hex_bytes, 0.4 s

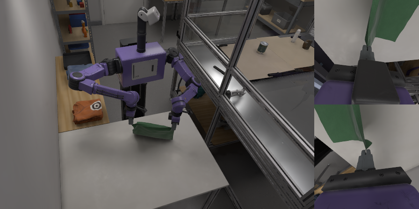R -88 1141 974, -1 100 -10, -11 -10 -99, 2. L 194 1140 945, -1 100 -9, 10 10 99, 2. Base. Camera 1329, 5 70 71, 100 -7 0

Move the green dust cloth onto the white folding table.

80291B9B27AC7F8801FF88026E49AF84D803803FFF800800800
